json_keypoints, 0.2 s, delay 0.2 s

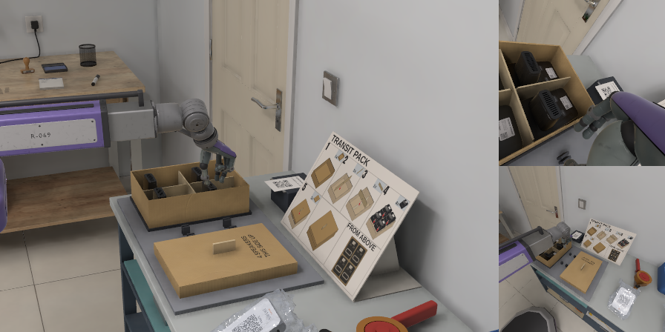R 687 12 154, -9 -5 -99, 83 54 -11, 36, tips 14 22 121, 24 73 123, 6 73 123, -9 32 77, -18 32 69. Base. Camera 219 -1667 945, 30 87 -40, 95 -31 2
{"arm": {"points": [698.0, 18.2, 273.1, 663.2, -3.5, 156.9, 710.0, 26.8, 150.8], "thumb": [14.5, 21.7, 121.5], "index": [23.7, 73.0, 123.2], "middle": [6.2, 72.6, 123.1], "ring": [-8.5, 31.7, 77.2], "little": [-17.8, 31.6, 69.1]}, "base": [0.0, 0.0, 0.000]}

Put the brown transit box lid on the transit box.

{"arm": {"points": [676.2, -75.7, 256.8, 659.8, -106.8, 138.6, 685.4, -56.6, 135.4], "thumb": [14.5, 21.5, 121.5], "index": [23.6, 72.9, 123.2], "middle": [6.2, 73.6, 123.1], "ring": [-8.5, 31.7, 78.2], "little": [-17.8, 32.5, 70.3]}, "base": [0.0, 0.1, 0.000]}
